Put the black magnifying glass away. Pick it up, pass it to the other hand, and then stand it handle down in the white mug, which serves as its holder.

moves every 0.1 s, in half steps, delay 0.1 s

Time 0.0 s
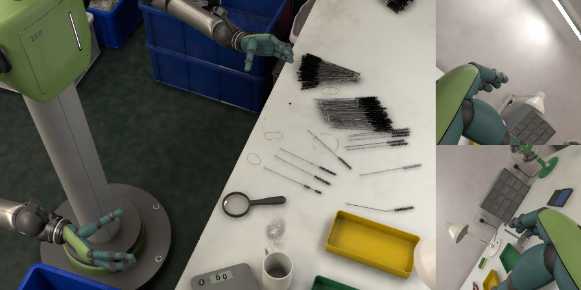C553 R436799411596500528528508404096t515488623i521606624m504606625r487607622l472604602e312823461 L524796545511491401406530487096t515512623i521394624m504394625r487393622l472396602e432808642

hold
Lm500502500
Li498500500m500519499r500511501l500502501
Li496500500m500544485r500542494l502524507
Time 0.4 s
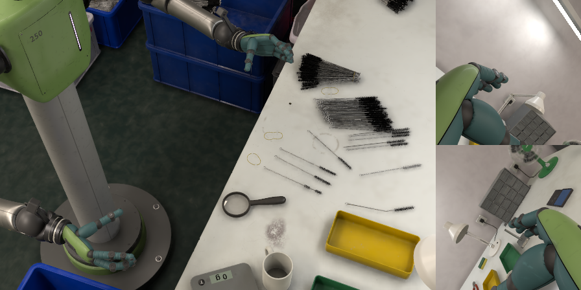C553 R436799411596500528528508404096t515488623i521606624m504606625r487607622l472604602e312823461 L524796545511491401406530487096t515512623i521394624m504398625r487395622l472396602e432808642

Li495500500m502556462r502564467l506554496
Li496500500m502543456r503553448l507562468
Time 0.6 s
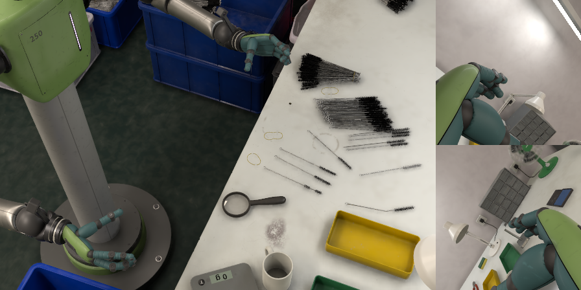C553 R436799411596500528528508404096t515488623i521606624m504606625r487607622l472604602e312823461 L524796545511491401406530487087t515512623i518395624m504426619r487420621l473409608e432808642

Lm502520467r502526452l504540454
Ll502514464
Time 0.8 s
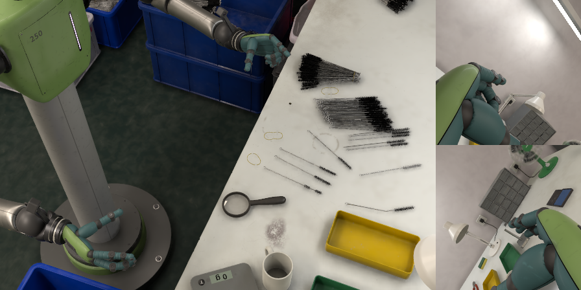C553 R436799411596500528528508404096t515488623i521606624m504606625r487607622l472604602e312823461 L524796545511491401406530487072t515512623i516395624m506456582r490460575l478462578e432808642

Lm500502493r500500492
Lt500498501i500501501m500500495r500499497l501500497
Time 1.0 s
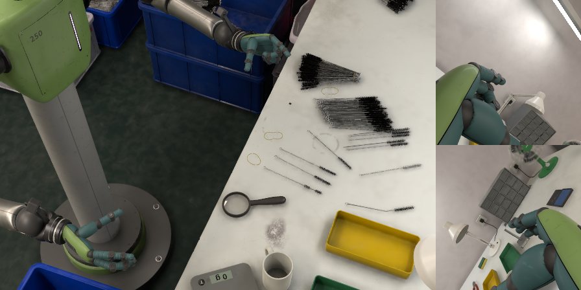C553 R436799411596500528528508404096t515488623i521606624m504606625r487607622l472604602e312823461 L524796545511491401406530487071t515512623i515395624m506457578r490461568l478462565e432808642

L496508492504502501500l501500498
L491522479514504501500l501500498
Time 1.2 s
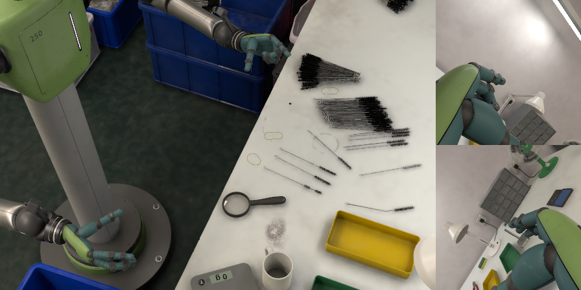C553 R436799411596500528528508404096t515488623i521606624m504606625r487607622l472604602e312823461 L524796545511491401406530487071t515512623i515395624m506457575r490460567l479462563e432808642

L487536463523508502500
L482550450530510502500l500500498
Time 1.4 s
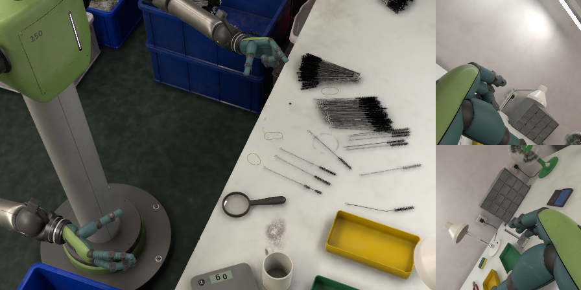C553 R436799411596500528528508404096t515488623i521606624m504606625r487607622l472604602e312823461 L523800542509498400405531491068t515510624i516398625m506457574r490460566l479462562e433807643

L479560440536512501500
L475566435539514501500
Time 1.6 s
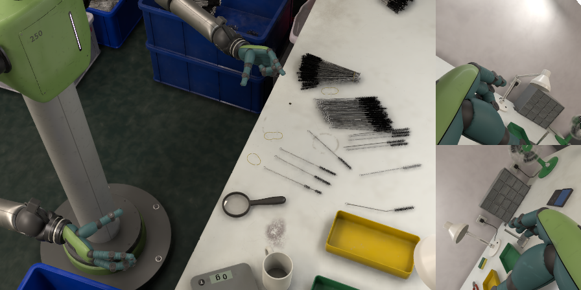C553 R436799411596500528528508404096t515488623i521606624m504606625r487607622l472604602e312823461 L520806536504510401405530499068t515510624i516398625m506457574r490460566l479462561e436805643

L475568435540514502500l500499499
L476570434540512502500
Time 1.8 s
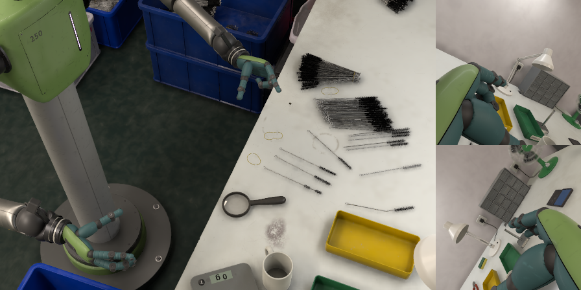C553 R436799411596500528528508404096t515488623i521606624m504606625r487607622l472604602e312823461 L517814528499525403405529509068t515510624i516398625m506457574r490460566l479462561e441803643

L476568434540512502500
L475570432539514504500
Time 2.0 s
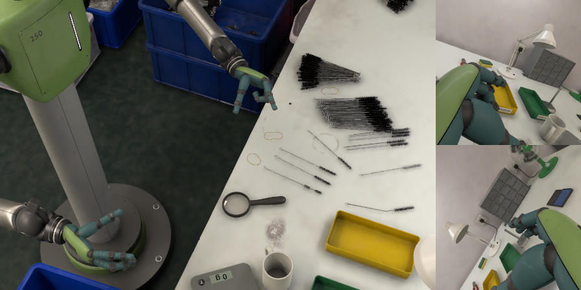C553 R436799411596500528528508404096t515488623i521606624m504606625r487607622l472604602e312823461 L514824519493542410405526519068t515510624i516398625m506457574r490460566l478461560e450801639

L476570434538514502500
L476570434536512501500
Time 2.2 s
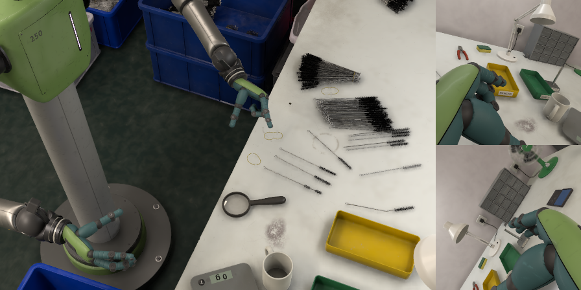C553 R436799411596500528528508404096t515488623i521606624m504606625r487607622l472604602e312823461 L512830514489552415406522526068t515510624i516398625m506457574r490460566l478461560e454800637

L475572432536512501500
L473572434536512501500
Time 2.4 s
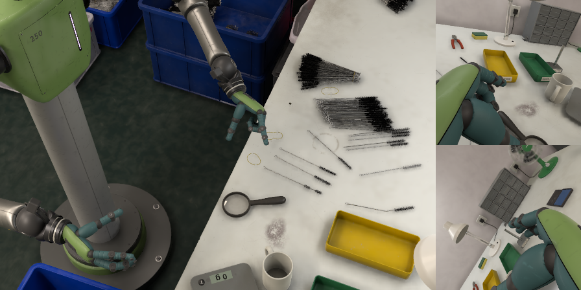C553 R436799411596500528528508404096t515488623i521606624m504606625r487607622l472604602e312823461 L508841505484565426408517534068t515510624i516398625m506457574r490460566l478461560e463800627

L475574435533510502500
L477574436532510501500
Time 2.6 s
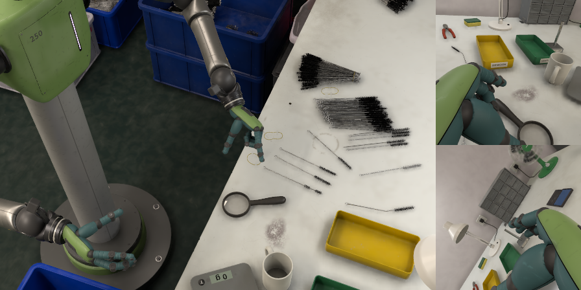C553 R436799411596500528528508404096t515488623i521606624m504606625r487607622l472604602e312823461 L506847500482572433409513539068t515510624i516398625m506457574r490460566l478461560e465801623

L477574439529510501500e526516420
L481570447524508500500
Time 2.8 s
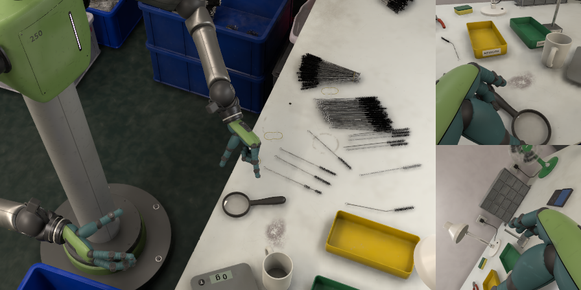C553 R436799411596500528528508404096t515488623i521606624m504606625r487607622l472604602e312823461 L504856493479579442410508543068t515510624i516398625m506457574r490460566l478461560e468803615

L485564459519506501500
L486554468514504501500
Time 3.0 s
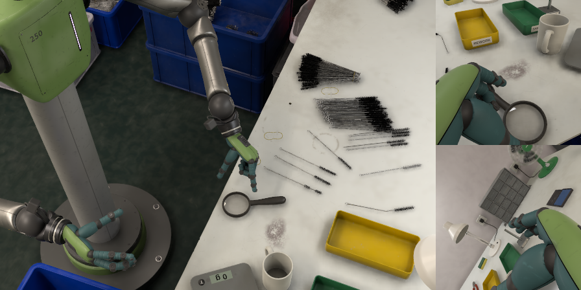C553 R436799411596500528528508404096t515488623i521606624m504606625r487607622l472604602e312823461 L501864488477583450411503546068t515510624i516398625m506457574r490460566l478461560e470805606

L492542477510502500500
L496532485506502499500
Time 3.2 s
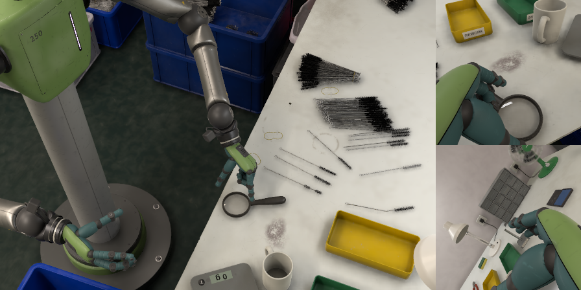C553 R436799411596500528528508404096t515488623i521606624m504606625r487607622l472604602e312823461 L500870485476586455412501548068t515510624i516398625m506457574r490460566l478461560e470807599

L497520493
hold
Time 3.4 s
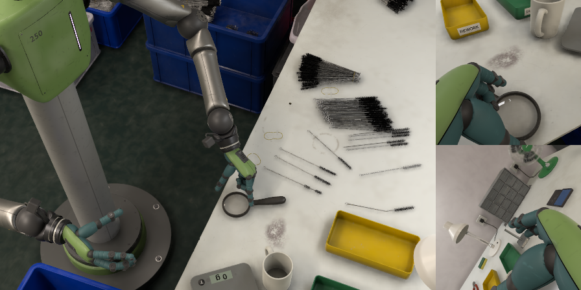C553 R436799411596500528528508404096t515488623i521606624m504606625r487607622l472604602e312823461 L500873484476586456412500548068t515510624i516398625m506457574r490460566l478461560e469808597

L498500499
hold
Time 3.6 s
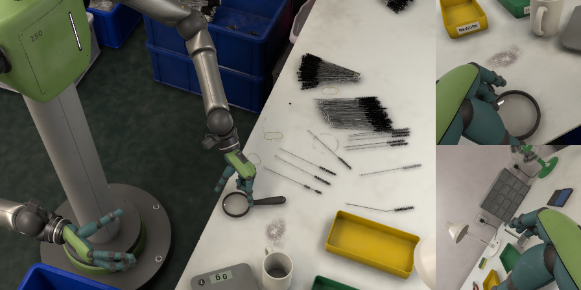C553 R436799411596500528528508404096t515488623i521606624m504606625r487607622l472604602e312823461 L500873484476586456412500548068t515510624i516398625m506457574r490460566l478461560e469808597

hold
L501502498
L502506494
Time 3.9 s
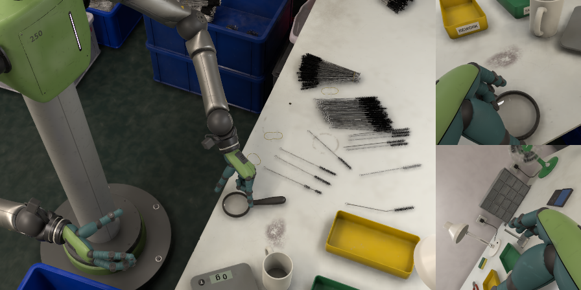C553 R436799411596500528528508404096t515488623i521606624m504606625r487607622l472604602e312823461 L500873484476586456412500548068t515510624i516398625m506457574r490460566l478461560e469808597

L501508491
L500508493
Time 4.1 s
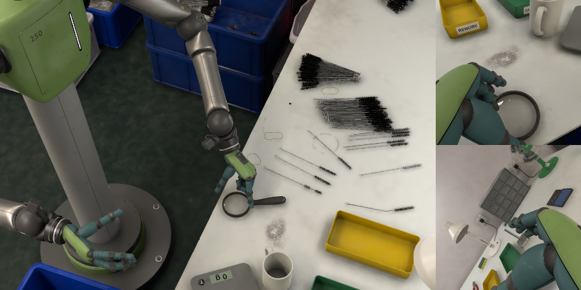C553 R436799411596500528528508404096t515488623i521606624m504606625r487607622l472604602e312823461 L500874483476586456412500548068t515510624i516398625m506457574r490460566l478461560e469809595

L501510496
L501510498
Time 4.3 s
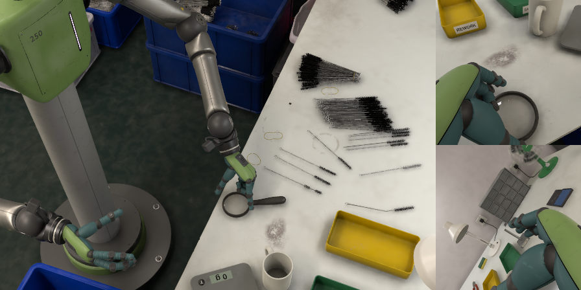C553 R436799411596500528528508404096t515488623i521606624m504606625r487607622l472604602e312823461 L500874482476586456412500548068t515510624i516398625m506457574r490460566l478461560e469809595

L501510498
L501510498
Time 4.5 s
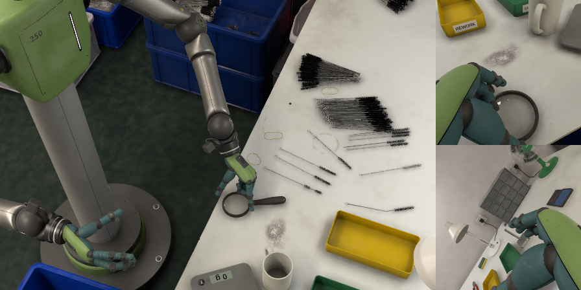C553 R436799411596500528528508404096t515488623i521606624m504606625r487607622l472604602e312823461 L500876482476586456412500548068t515510624i516398625m506457574r490460566l478461560e469810594

L500510500
L500510500
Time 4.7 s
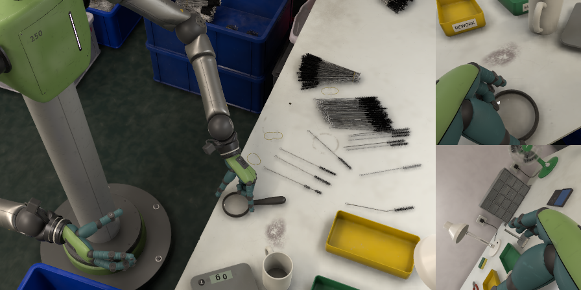C553 R436799411596500528528508404096t515488623i521606624m504606625r487607622l472604602e312823461 L500877482476586456412500548068t515510624i516398625m506457574r490460566l478461560e468810594

L500508500
L500508500
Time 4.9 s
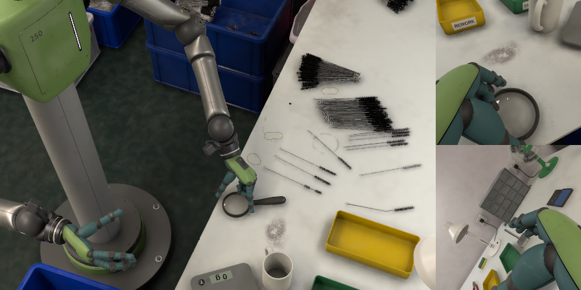C553 R436799411596500528528508404096t515488623i521606624m504606625r487607622l472604602e312823461 L500878482476586456412500548068t515510624i516398625m506457574r490460566l478461560e468810593

L500510500
L500510500
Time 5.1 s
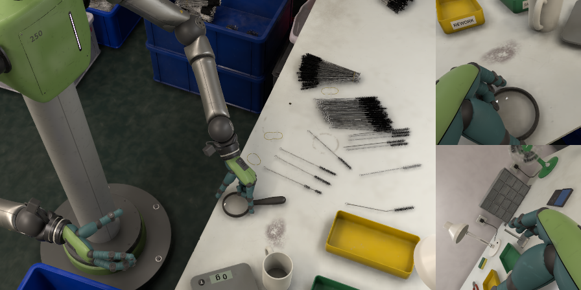C553 R436799411596500528528508404096t515488623i521606624m504606625r487607622l472604602e312823461 L500879482476586456412500548068t515510624i516398625m506457574r490460566l478461560e468811593

L500510500
L500510500
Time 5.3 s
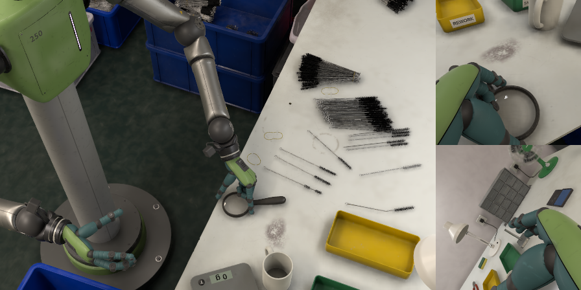C553 R436799411596500528528508404096t515488623i521606624m504606625r487607622l472604602e312823461 L500880482476586456412500548068t515510624i516398625m506457574r490460566l478461560e467811593

L499510502
L500500500i499498499
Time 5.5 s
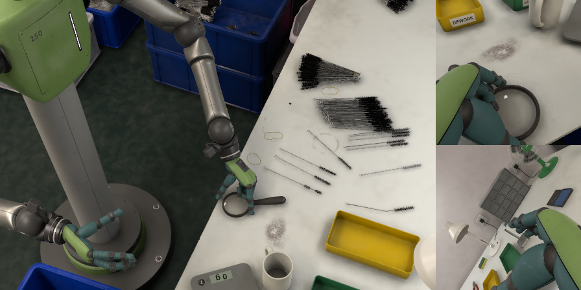C553 R436799411596500528528508404096t515488623i521606624m504606625r487607622l472604602e312823461 L500880482476586456412501548069t516511623i516398625m506457574r490460566l478461560e467811592

hold
L498500499i499497499
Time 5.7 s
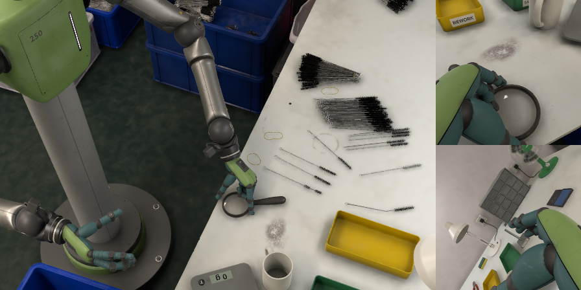C553 R436799411596500528528508404096t515488623i521606624m504606625r487607622l472604602e312823461 L500880482476586456412501548069t516511623i516398625m506457574r490460566l478461560e467811593

Lt499499500
Li499496499
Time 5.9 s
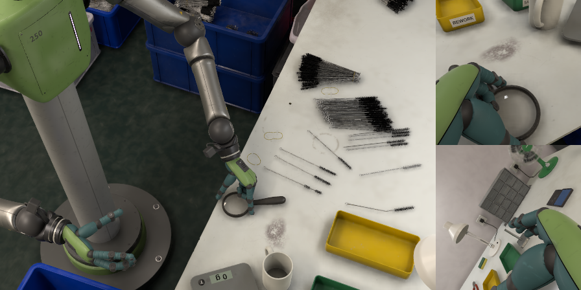C553 R436799411596500528528508404096t515488623i521606624m504606625r487607622l472604602e312823461 L500880482476586456412501548069t516511623i515398625m506457574r490460566l478461560e467811593

hold
Lt500492501i500504501
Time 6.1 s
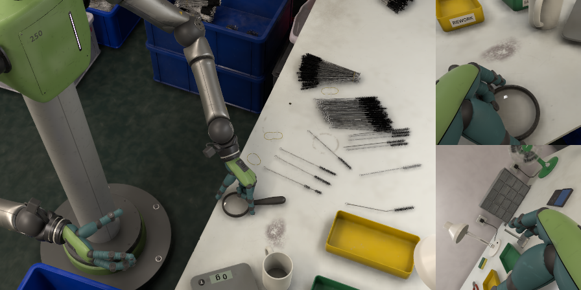C553 R436799411596500528528508404096t515488623i521606624m504606625r487607622l472604602e312823461 L500880482476586456412500548069t515510623i515396624m506457574r490460566l478461560e467811593

L500498500t500491501i500505501
Li500505501
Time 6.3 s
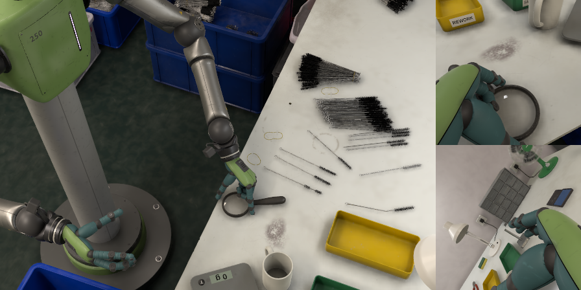C553 R436799411596500528528508404096t515488623i521606624m504606625r487607622l472604602e312823461 L500880482476586456412500548066t516508624i515398625m506457574r490460566l478461560e467811593

Lt499494500i500502500
Lt499497501i500498500
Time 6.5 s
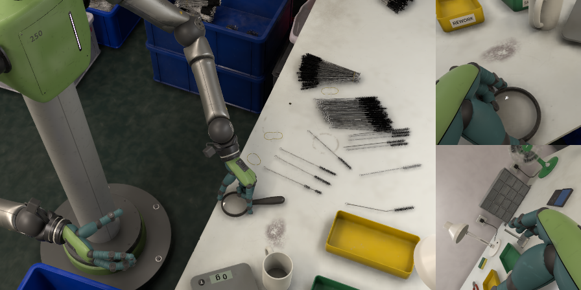C553 R436799411596500528528508404096t515488623i521606624m504606625r487607622l472604602e312823461 L500880482476586456412500548059t516503624i515403626m506457574r490460566l478461560e467811593

Lt500485502i500509502m500500498r500500498l501500498
Lt501474501i501521502m500500497r500500497l501500497
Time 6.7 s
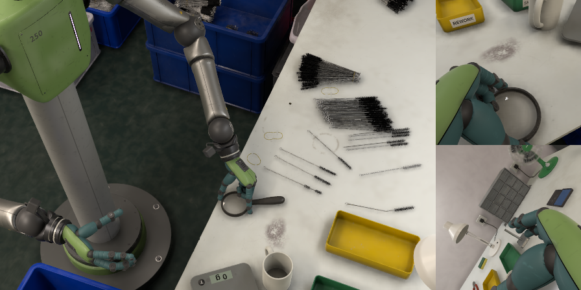C553 R436799411596500528528508404096t515488623i521606624m504606625r487607622l472604602e312823461 L500880482476586456412501548058t515503624i515402626m506457574r490460566l478461560e467811593

Lt501468499i501528502
Lm500500497r500500497l501500497
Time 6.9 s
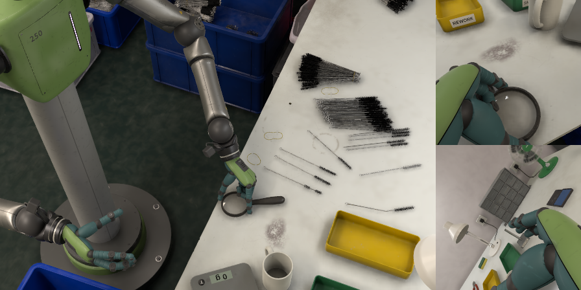C553 R436799411596500528528508404096t515488623i521606624m504606625r487607622l472604602e312823461 L500880482476586456412501548056t515502625i515405627m506457572r490460564l479461558e467811593

Lt502468499m500500497r500500497
Lm500500497l501500498
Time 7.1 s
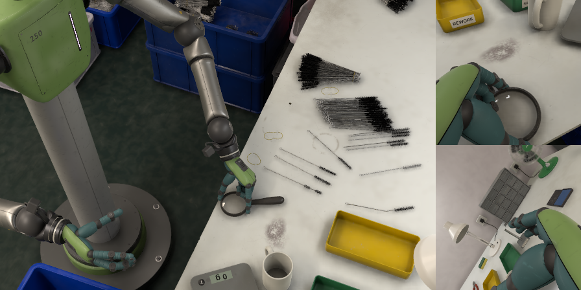C553 R436799411596500528528508404096t515488623i521606624m504606625r487607622l472604602e312823461 L500880482476586455412501548054t515501625i516408627m506457570r490460562l479461556e467811593

R505502504496498499500t500504501i500496501m500496500r500496500l500497502 L504498501m500500497r500500497l500500498
R517508514482494497500t500510501i500490501m500490500r500490500l500493504 L506490499
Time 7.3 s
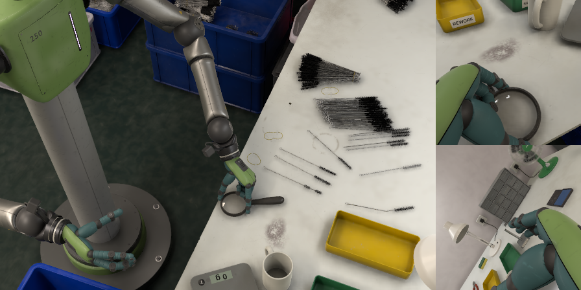C553 R436799411596500529528508404096t515488623i521606624m504606625r487607622l472604602e312823460 L500880482476586455413501548054t515501625i516408627m506457568r490460561l479461555e467811593

R530514527469488495500t500511501i500488501m500488500r500488500l500491504 L507476497500500503500m501500497r500499497l500500498
R544520539456482493500t500512500i500488500m500488500r500488500l501491504 L508464496496498505500
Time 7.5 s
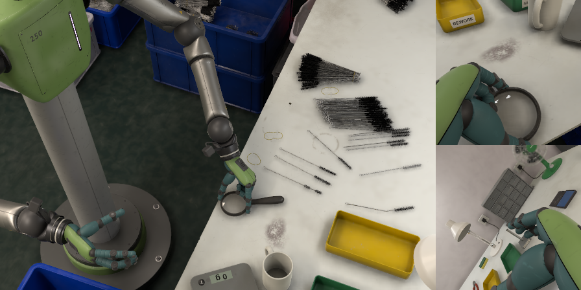C553 R438800414595502532532499405089t515495624i521598626m504600625r488600622l472600605e311820455 L500878482476586456412500548053t515500625i515407627m506456567r490460559l479461554e468810593

R552524547445480490500t500512500i500489500m500488500r500488500l501492503 L508458496495498506500m500500497r500499498l500499498
R559528552439478488500t500512500i500489500m500488500r500488500l500491502 L511450495493500510500
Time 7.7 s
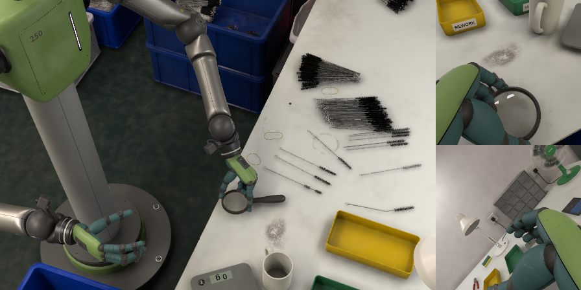C553 R442802417593504536537486408079t515500624i521593626m504594625r488594622l472595607e310817450 L500875482475586455412500548053t515500625i515407627m507456566r490459558l479461553e469809594

R561530556437476489500t500513500i500488500m500488500r500488500l500487502 L515444493491500513500
R560528558437474489500t500512500i500489500m500488500r500488500l500487501 L517442493488500516500m500499499r500499499l500499499
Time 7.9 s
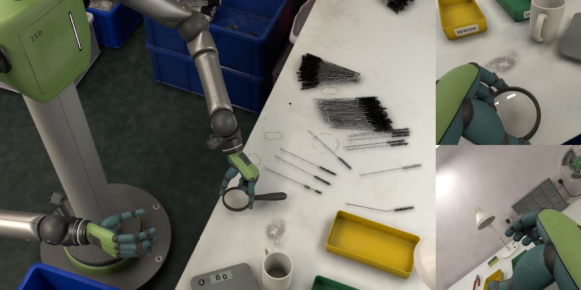C553 R450806425589511544544459420061t515509624i521584626m504585625r488585622l473588609e316807434 L502868481471583452412497548053t515500625i515407627m506456564r490459557l478460552e472805595

R563528563437474489500t500506500i500498500m500499500r500495500l500494500 L517442490484500518500
R567528565435474490500t500498500i500499500m500499500r500499500l500501500 L520442490483498520500
